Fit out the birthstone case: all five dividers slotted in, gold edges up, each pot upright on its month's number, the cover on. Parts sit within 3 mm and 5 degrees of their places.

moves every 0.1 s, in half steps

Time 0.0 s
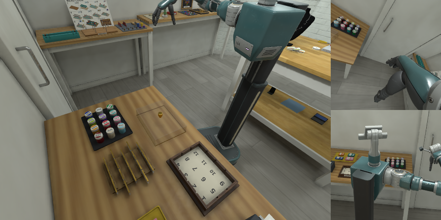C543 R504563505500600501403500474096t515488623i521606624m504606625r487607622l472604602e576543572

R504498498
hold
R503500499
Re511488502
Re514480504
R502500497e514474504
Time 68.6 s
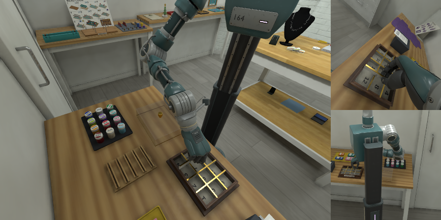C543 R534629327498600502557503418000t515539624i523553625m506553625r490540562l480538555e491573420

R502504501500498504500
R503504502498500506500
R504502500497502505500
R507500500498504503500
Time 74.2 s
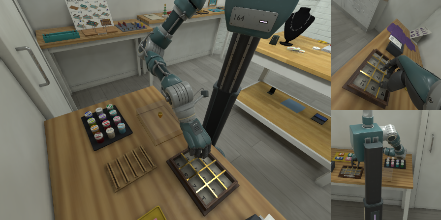C543 R533620327503600496556495418032t515517627i522581629m505547610r490541566l478539559e488572423

Rt500465496i494531495m501492459
Ri494518495m501499475
hold
Rt500497499m500500495
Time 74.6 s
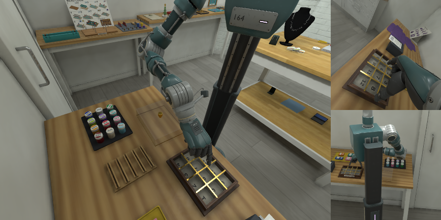C543 R533620327503600496556495418070t515489623i516606624m506543577r490541566l478539559e488572423

hold
hold
hold
hold
R476500508500502500500t500504501i500495501
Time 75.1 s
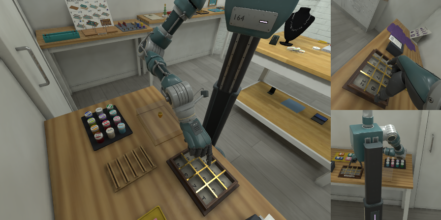C543 R533620327503600496556495418071t515488623i515606624m506543574r490541566l478539559e488572423

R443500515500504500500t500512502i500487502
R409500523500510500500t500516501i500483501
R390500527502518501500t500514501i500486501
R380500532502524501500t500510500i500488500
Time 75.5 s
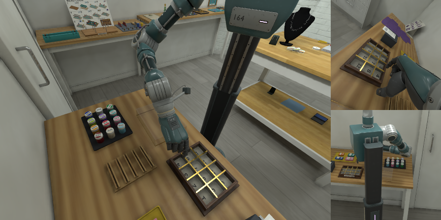C543 R512620332502600497548496412046t515504625i515588625m506543574r490541566l478539559e481566431

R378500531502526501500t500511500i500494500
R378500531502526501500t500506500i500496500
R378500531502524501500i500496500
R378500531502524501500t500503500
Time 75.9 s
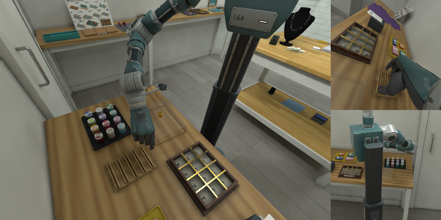C543 R485621339502600497531497405035t515512625i515581625m506543574r490541566l478539559e476558441

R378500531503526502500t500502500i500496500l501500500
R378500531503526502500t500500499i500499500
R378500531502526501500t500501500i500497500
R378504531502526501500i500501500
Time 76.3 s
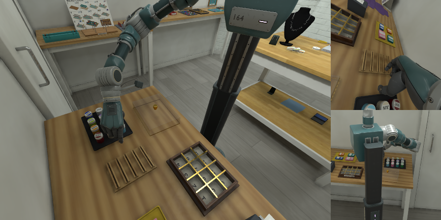C543 R462621345501600499514499401033t515513624i515578625m506543574r490541566l479539559e472552446

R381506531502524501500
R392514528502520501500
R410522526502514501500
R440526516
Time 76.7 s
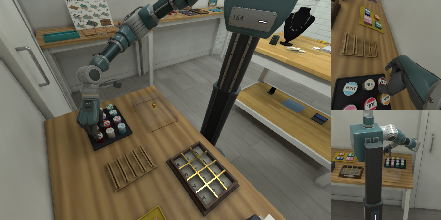C543 R436625351501600500499500400032t515514625i515579625m506543574r490541566l479539559e472551444

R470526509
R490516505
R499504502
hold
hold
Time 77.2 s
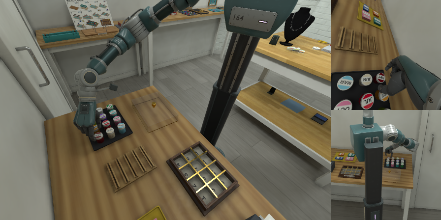C543 R433628352501600500499500400032t515514625i515579625m506543574r490541566l479539559e472553441

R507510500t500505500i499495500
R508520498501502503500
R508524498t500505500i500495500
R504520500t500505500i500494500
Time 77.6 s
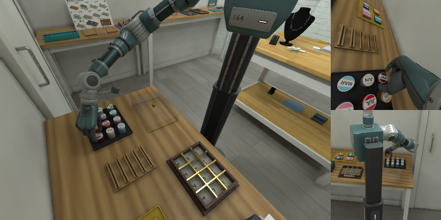C543 R434631352500600500498500400026t515519625i515575625m506543574r490541566l479539559e473555440

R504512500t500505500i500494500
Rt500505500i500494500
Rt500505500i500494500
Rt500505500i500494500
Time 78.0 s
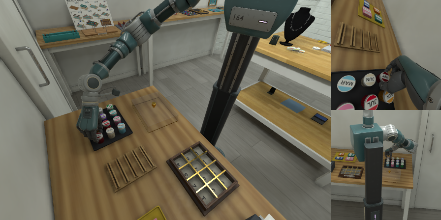C543 R434633352500600500498500400017t515524625i515569626m506543574r490541566l479539559e474556440

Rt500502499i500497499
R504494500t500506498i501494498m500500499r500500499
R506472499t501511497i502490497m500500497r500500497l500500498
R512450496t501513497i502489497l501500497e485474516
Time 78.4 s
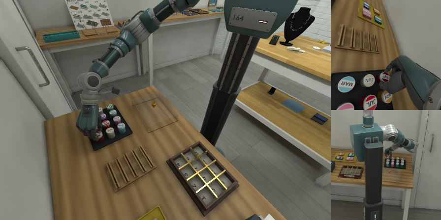C543 R434629351500600500498500400016t515525624i516568625m506543572r490541565l479539558e473555441

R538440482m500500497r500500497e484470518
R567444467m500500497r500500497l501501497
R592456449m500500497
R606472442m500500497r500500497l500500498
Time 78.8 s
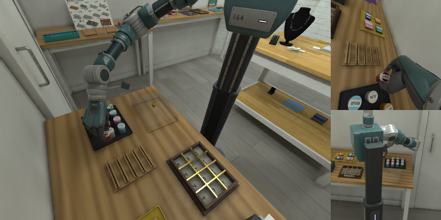C543 R446620345499600500498500400015t515525624i516567625m506543569r490540562l479540555e471550444

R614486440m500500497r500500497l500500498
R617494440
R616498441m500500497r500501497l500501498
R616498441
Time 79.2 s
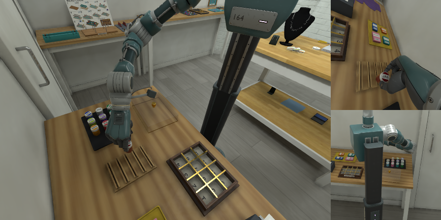C543 R470618332500600500498500400015t515525624i516567625m506543566r490541559l479540553e474557437

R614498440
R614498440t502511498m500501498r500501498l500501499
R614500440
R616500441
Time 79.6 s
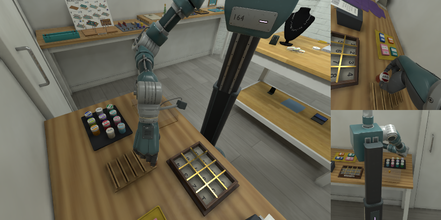C543 R497618317500600500498500400016t516525624i516567625m506544563r490542556l478541551e483567425

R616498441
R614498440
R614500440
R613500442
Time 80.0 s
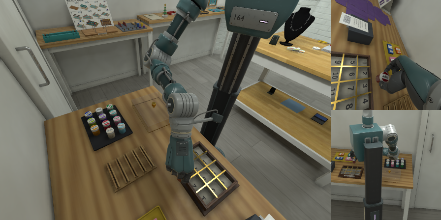C543 R521619304500600500498500400016t516525624i516567625m506544563r490542556l478541551e496575409

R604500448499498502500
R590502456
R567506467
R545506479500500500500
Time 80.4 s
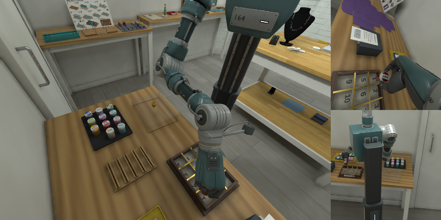C543 R538620295499600500499500400016t516525624i516567625m506544563r490542556l478541551e508577398

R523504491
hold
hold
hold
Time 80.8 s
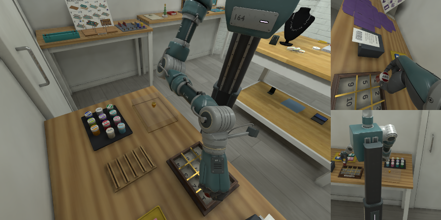C543 R539620295500600500499500400016t516525624i516567625m506544563r490542556l478541551e510577396

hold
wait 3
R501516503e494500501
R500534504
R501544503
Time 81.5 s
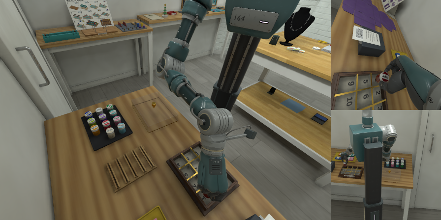C543 R539624295500600500499500400016t516525624i516567625m506544563r490542556l478541551e509578397

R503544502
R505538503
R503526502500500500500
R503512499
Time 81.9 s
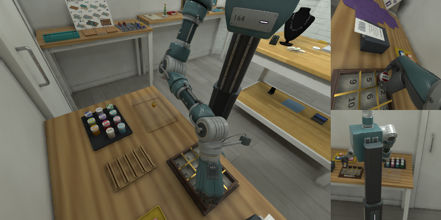C543 R539631295500600500499500400016t516525624i516567625m506544563r490542556l478541551e511579397

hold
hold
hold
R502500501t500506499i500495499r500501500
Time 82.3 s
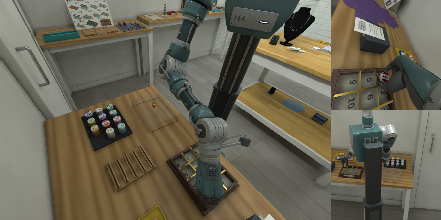C543 R539632295500600500499500400016t516525624i516567625m506544563r490542556l478541551e512579397

R502502501t501500500i500499500r500500499
Rt500499500i500501500r500499500
Rt500498500i500502500r500499500
Rt500498500
R502496501t500497500i500503500
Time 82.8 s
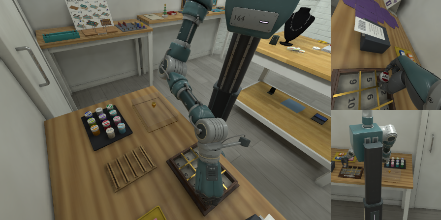C543 R539632295500600500499500400019t516523625i515570625m506544563r490541556l478541551e512579397

R500478504t499492500i500508500m500499504r500499502l500500502
R489460510t499492500i500508500m500500506r500499506l500499503
R462458530i500506500m500500506r500499505l501498504
R433468552m500500506l501499505
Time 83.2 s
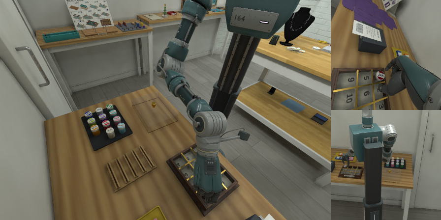C543 R535626298500600500499500400031t515515625i515578625m506544568r490540561l478540554e507578400

R411480572501502498500i500501500m500500505r500501504
R402488579501504498500m500500504l500500503e427480584
R399494580500506500500e430472588
R399498580500506500500r500500502l500500502
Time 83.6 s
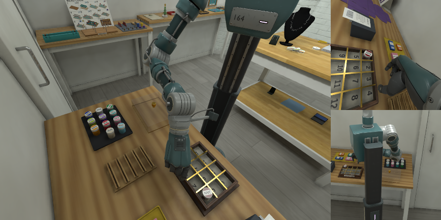C543 R515623314500600500496500400032t515514625i515579625m506544573r490541564l479539558e493575418

R399502580500506500500m500500501l500500501
R399502580500506500500
R399500580500506500500r500499501
R399500580500506500500
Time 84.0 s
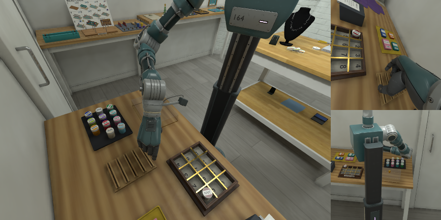C543 R493623331500600500492500400032t515514624i515579625m506544574r490541566l478539559e482566437

R397500579500506500500
R399500580502506501500
R399500580502506501500
R399500580500506500500
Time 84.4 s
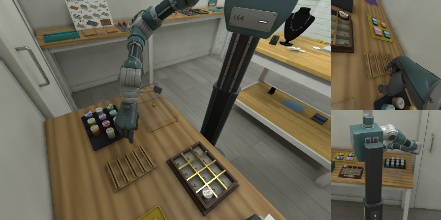C543 R471623349500600500488500401032t515514625i515579625m506544574r490540566l478539559e475553452

R398500582500506500500
R398500582500506500500
R399502580
R402504579500504500500
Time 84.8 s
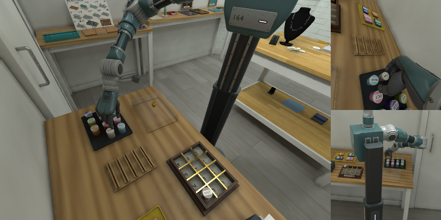C543 R448624366501600500484500401032t515514625i515579625m506544574r490540566l478539559e470539461

R410508573500504500500
R424512563500504500500
R448518545
R471520527
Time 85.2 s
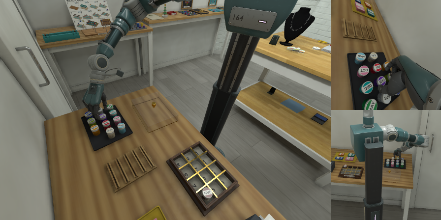C543 R431626379501600499481500402032t515514625i515579625m506544574r490540566l478539559e470536463

R491514511
R501504503
hold
hold
hold
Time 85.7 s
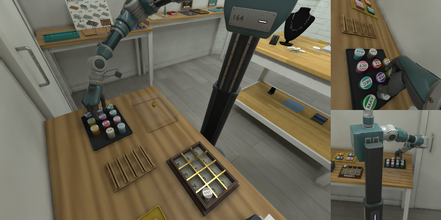C543 R429628381501600500481500402032t515514625i515579625m506544574r490540566l478539559e471538463

hold
hold
R504496498
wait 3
R508508498t500505500i500495500
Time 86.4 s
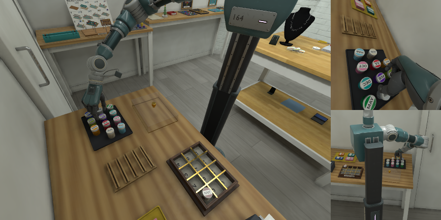C543 R429628380501600500481500402032t515514625i515579625m506544574r490540566l478539559e471538463

R511520498501500503500
R508524498t500505500
R504518500t500505500i500495500
R503510499t500504500i500495500
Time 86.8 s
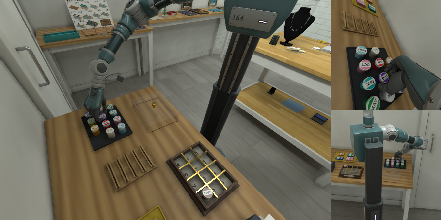C543 R430633380500600500481500402023t515520625i515572625m506544574r490540566l478539559e472541461

Rt500504500
Rt500505500i500495500
Rt500505500i500495500
Rt500505500
R504494500t500503499i500497499r500500499
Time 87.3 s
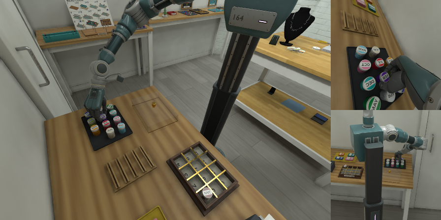C543 R430633380500600500481500402017t515524625i515569626m506544574r490540566l478539559e472542461

R504472500t501508498i501493498m500500498r500500498l501500499
R506448499t501512497i501488497m500500497r500500497l501500497
R518436487i501489497m500500497r500500497e484452511
R538440474i501488497m500500497r500500497
